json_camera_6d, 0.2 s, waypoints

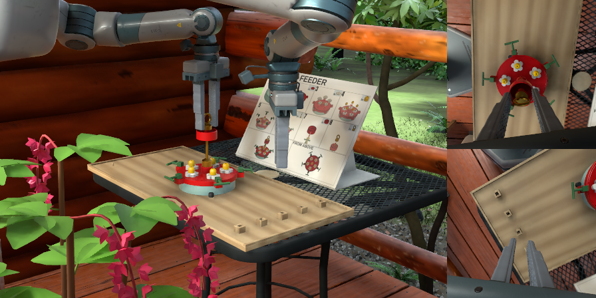R 131 26 1442, 0 96 27, -3 -27 96, 22. L -43 -67 1645, 0 96 27, 64 -20 74, 42. Camera 1292, 0 -96 -27
{"right": {"position": [0.131, 0.026, 1.442], "rotation": [-1.000, 0.011, -0.029, -0.031, -0.274, 0.961], "gripper": 0.022}, "left": {"position": [-0.043, -0.067, 1.645], "rotation": [-0.768, -0.172, 0.617, 0.640, -0.203, 0.741], "gripper": 0.042}}

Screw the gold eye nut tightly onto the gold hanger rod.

{"right": {"position": [0.131, 0.026, 1.442], "rotation": [-1.000, 0.010, -0.029, -0.031, -0.274, 0.961], "gripper": 0.022}, "left": {"position": [-0.044, -0.067, 1.645], "rotation": [-0.703, -0.191, 0.685, 0.711, -0.184, 0.679], "gripper": 0.042}}
